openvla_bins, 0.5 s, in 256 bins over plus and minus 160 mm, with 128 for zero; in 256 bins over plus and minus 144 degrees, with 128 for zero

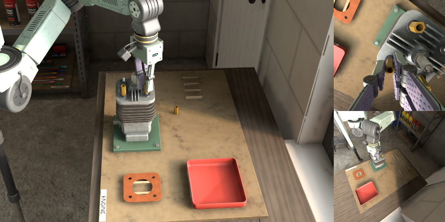R -58 -78 1289, -2 77 63, -59 -52 62, 12. Base. Camera 1005, 2 -77 -64

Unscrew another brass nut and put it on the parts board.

128 128 128 129 85 93 0 128 128 128
